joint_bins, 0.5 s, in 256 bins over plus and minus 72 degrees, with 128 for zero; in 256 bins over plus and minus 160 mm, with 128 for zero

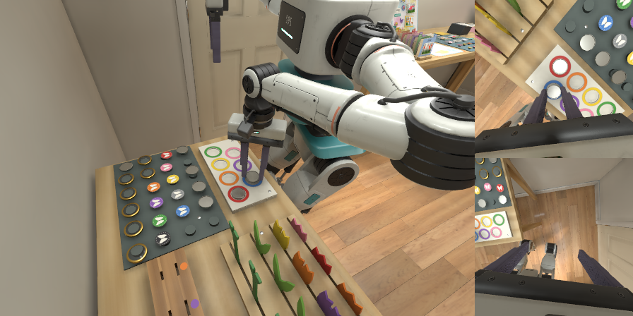R joints 116 40 -88 117 -64 97 -101, 348 -134 1030, 0 0 -100, 0 -100 0, 128. L joints 94 76 -104 142 -97 83 -46, 283 276 840, 0 0 -100, 93 -38 0, 36. Torso joints 309. Base. Camera 398 703 1285, -12 -74 -67, -99 14 2

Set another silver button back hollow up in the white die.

128 128 128 128 128 128 128 255 125 127 126 127 124 126 129 91 128 128 128 128
